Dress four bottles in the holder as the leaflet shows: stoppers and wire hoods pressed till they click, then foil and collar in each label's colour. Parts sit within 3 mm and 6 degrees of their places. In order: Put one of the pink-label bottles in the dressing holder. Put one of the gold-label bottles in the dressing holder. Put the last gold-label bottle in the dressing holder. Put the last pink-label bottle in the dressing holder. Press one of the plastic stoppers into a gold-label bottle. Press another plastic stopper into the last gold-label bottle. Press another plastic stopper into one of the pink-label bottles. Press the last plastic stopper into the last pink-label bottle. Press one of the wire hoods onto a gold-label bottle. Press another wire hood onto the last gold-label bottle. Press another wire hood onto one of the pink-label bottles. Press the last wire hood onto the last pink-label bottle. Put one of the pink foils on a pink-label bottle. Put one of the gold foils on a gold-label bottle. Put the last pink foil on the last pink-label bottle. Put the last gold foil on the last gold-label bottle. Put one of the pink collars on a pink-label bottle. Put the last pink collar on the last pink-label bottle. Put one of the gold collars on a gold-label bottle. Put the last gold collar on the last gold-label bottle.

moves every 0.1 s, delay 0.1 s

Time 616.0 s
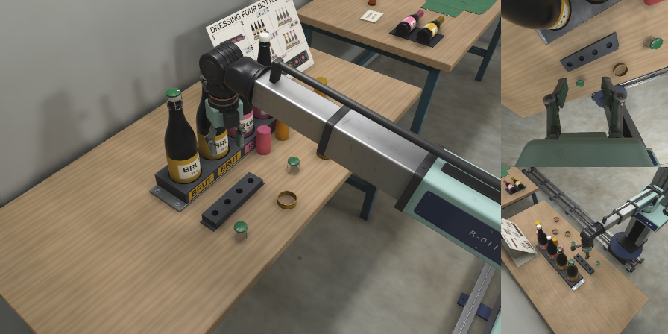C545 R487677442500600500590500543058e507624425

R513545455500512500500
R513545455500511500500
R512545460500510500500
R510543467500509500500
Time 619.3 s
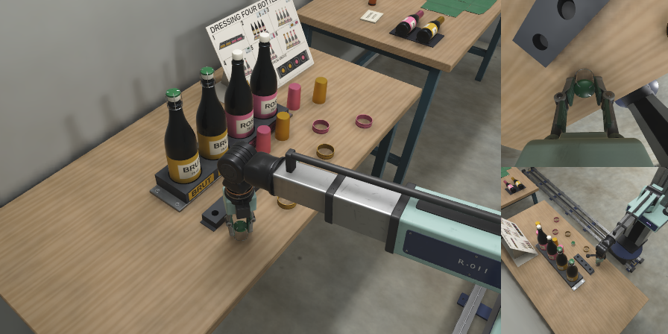C545 R493714420500600500597500522033e514655406

R500457525500494500500
R499454537500493500500
R499454544500491500500
R499455547500491500500
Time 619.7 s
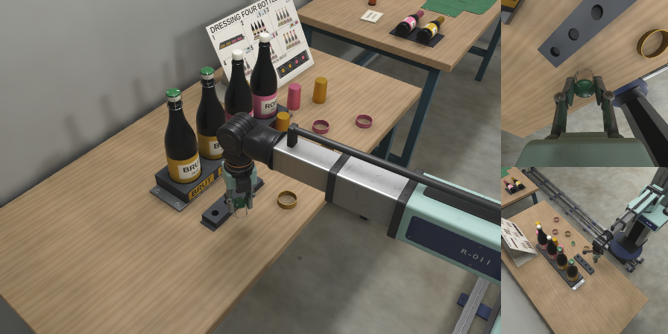C545 R493699430500600500595500530033e514642416

R499455548500491500500
R499455548500490500500
R499456548500490500500
R499456548500490499500
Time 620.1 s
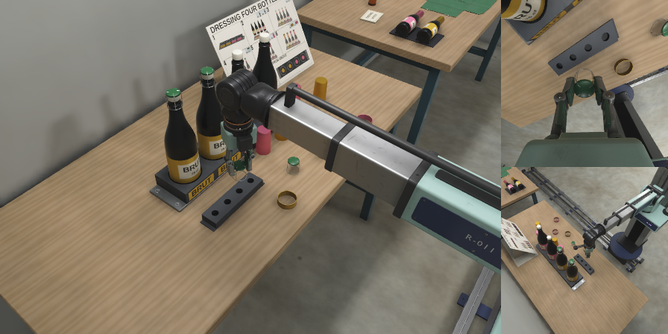C545 R493683447499600500591501541033e512628431

R499455548500490499500
R498455548500490500500
R499455548500489500500
R499455548501489500500
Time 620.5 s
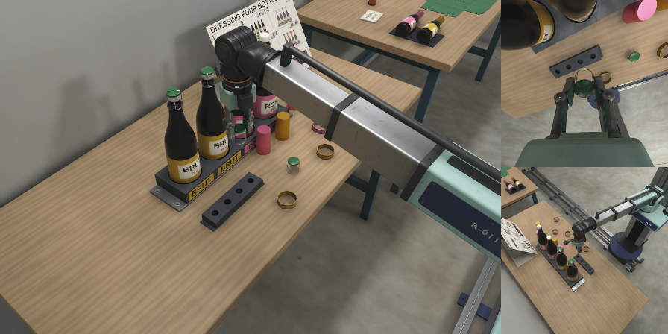C545 R493667464500600499585500552033e510614447

R499455548501489500500
R498455548500490500500
R499456548500490500500
R499455548500490500500
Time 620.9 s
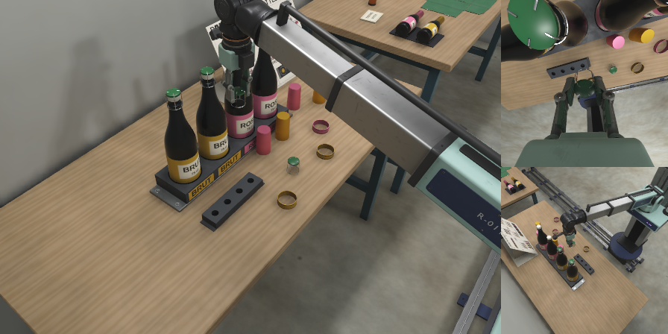C545 R492651481500600500578500563033e509600463

R499455548500490500500
R499455548500491500500
R498457547500491500500
R499462545501492500500
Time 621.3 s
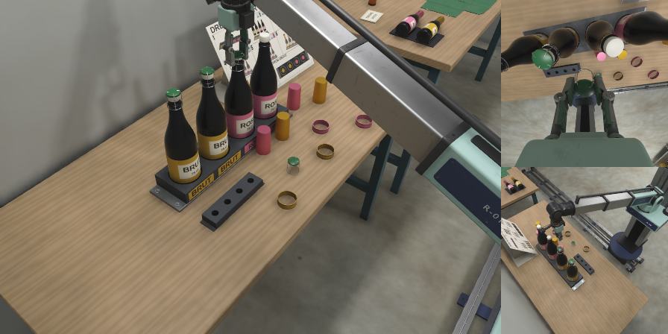C545 R492635498500600499570501571033e507585480

R499470540501493500500
R500489532501495500500
R499505524500496500500
R499517514500497500500
